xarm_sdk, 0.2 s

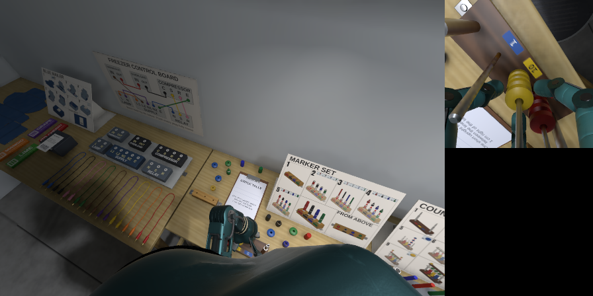R 209 -213 870, 0 0 -100, 61 79 0, 41, tips 0 -29 152, 25 14 153, -25 14 152. Base. Head -35 52. Camera 92 -43 1687, 51 -35 -79, -57 -82 0
arm.set_servo_cartesian([208.8, -212.6, 869.9, 180.0, 0.1, 142.3])
arm.set_gripper_position(235)
arm.move_thumb(0.0, -28.7, 152.3)
arm.move_index(24.8, 14.3, 152.8)
arm.move_middle(-25.0, 14.4, 152.3)
base.move(0.0, 0.0, 0.0)
head.move(-34.9, 52.0)

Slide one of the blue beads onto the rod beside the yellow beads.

arm.set_servo_cartesian([208.9, -212.7, 870.1, 180.0, 0.1, 142.3])
arm.set_gripper_position(253)
arm.move_thumb(0.0, -29.8, 152.3)
arm.move_index(26.3, 15.3, 152.8)
arm.move_middle(-26.4, 15.4, 152.3)
head.move(-34.8, 52.0)
